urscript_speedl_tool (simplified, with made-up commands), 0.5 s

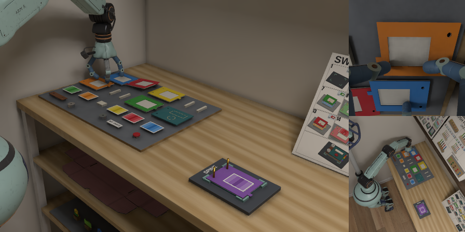R -252 549 1420, 0 100 0, -31 0 95, 84, tips 0 -36 137, 31 18 137, -68 39 146. Base. Camera 580, 1 44 90, 100 -2 0

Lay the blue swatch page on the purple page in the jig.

speedl(in_tool([-0.003, 0.034, 0.000, 0.00, 0.00, 0.00]), a=5)
rq_move(106)
set_thumb([0.000, 0.000, 0.000])
set_index([0.000, 0.000, 0.000])
set_middle([0.001, 0.008, -0.001])
set_base([0.000, 0.000, 0.000])
